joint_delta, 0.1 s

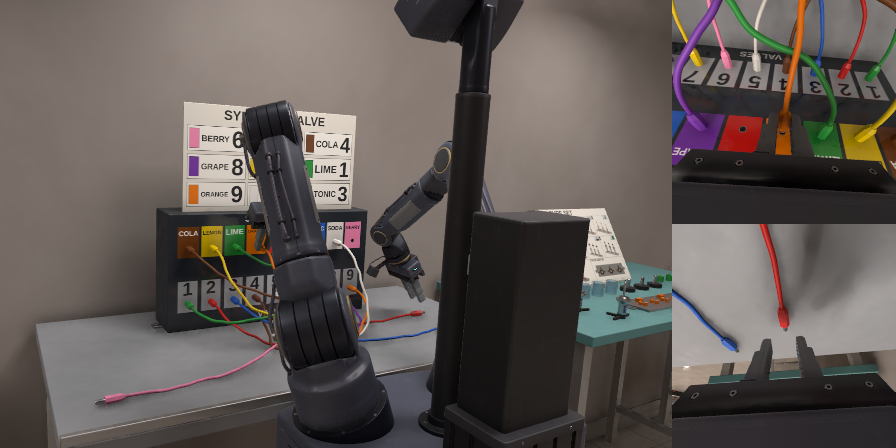R joints -6 40 -16 86 -50 60 114, 525 -383 62, -2 -53 -85, 100 -3 0, 29. L joints -29 33 -4 82 -38 48 42, 601 57 214, 53 0 -85, 0 100 0, 14. Torso joints 501. Base. Camera -673 622 475, 85 -51 -14, -51 -86 5

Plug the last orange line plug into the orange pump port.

L505509502485503503492486 B500500500
